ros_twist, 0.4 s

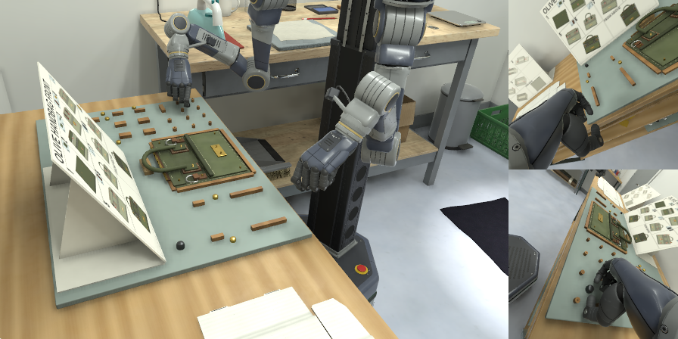R 302 -331 19, 0 -1 -100, 58 82 -1, 14, tips 17 26 107, 17 68 107, 6 43 74, -10 40 66, -22 39 59. L 418 271 75, 0 0 -100, -97 26 0, 10, tips 18 -29 107, 17 -65 108, 7 -43 74, -10 -40 66, -21 -39 60. Base. Camera 1077 736 640, -60 -58 -55, -72 70 4

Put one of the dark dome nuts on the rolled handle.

right_twist: {linear: {x: -0.002, y: 0.003, z: -0.024}, angular: {x: 0.00, y: 0.00, z: 0.00}}
right_gripper: {position: 0.014}
right_thumb: {thumb_x: 0.000, thumb_y: 0.000, thumb_z: 0.000}
right_index: {index_x: 0.000, index_y: 0.000, index_z: 0.000}
right_middle: {middle_x: 0.000, middle_y: 0.000, middle_z: 0.000}
right_ring: {ring_x: 0.000, ring_y: 0.000, ring_z: 0.000}
right_little: {little_x: 0.000, little_y: 0.000, little_z: 0.000}
left_twist: {linear: {x: 0.000, y: 0.001, z: 0.000}, angular: {x: 0.00, y: 0.00, z: 0.00}}
left_gripper: {position: 0.010}
left_thumb: {thumb_x: 0.000, thumb_y: 0.000, thumb_z: 0.000}
left_index: {index_x: 0.000, index_y: 0.000, index_z: 0.000}
left_middle: {middle_x: 0.000, middle_y: 0.000, middle_z: 0.000}
left_ring: {ring_x: 0.000, ring_y: 0.000, ring_z: 0.000}
left_little: {little_x: 0.000, little_y: 0.000, little_z: 0.000}
cmd_vel: {linear: {x: 0.000, y: 0.000}, angular: {z: 0.000}}
